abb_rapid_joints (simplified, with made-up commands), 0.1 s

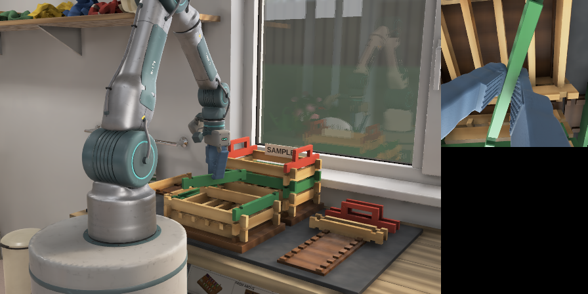R joints -30 19 121 -1 39 32, 415 218 165, 1 -1 -100, 4 100 0, 11. Torso joints 200. Base. Camera -356 -987 526, 54 82 -18, 84 -55 1
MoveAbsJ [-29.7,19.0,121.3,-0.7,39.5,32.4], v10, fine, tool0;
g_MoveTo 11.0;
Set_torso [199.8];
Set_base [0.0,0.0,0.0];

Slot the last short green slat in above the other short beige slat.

MoveAbsJ [-35.7,19.1,121.6,0.4,38.9,28.1], v300, fine, tool0;
g_MoveTo 0.0;
Set_base [0.2,0.1,0.0];
